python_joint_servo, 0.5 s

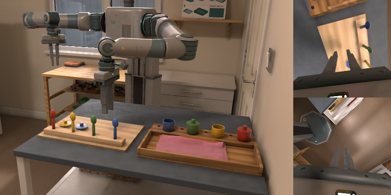R joints 89 59 -83 139 94 -94 19, 416 -264 188, 1 0 -100, 87 -49 0, 16. L joints 77 49 -78 93 81 -92 145, 640 337 106, 0 0 -100, 98 21 0, 36. Torso joints 766. Base. Camera 1456 1061 505, -80 -52 -30, -55 83 3
right.servo_j([1.549, 1.027, -1.444, 2.421, 1.636, -1.648, 0.331])
right.gripper.move(0.016)
left.servo_j([1.337, 0.859, -1.357, 1.627, 1.421, -1.610, 2.527])
left.gripper.move(0.036)
torso.move(0.766)
base.move(0.000, 0.000, 0.000)

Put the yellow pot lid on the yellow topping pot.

right.servo_j([1.549, 1.028, -1.443, 2.422, 1.637, -1.647, 0.331])
left.servo_j([1.343, 0.616, -1.374, 1.467, 1.377, -1.614, 2.574])
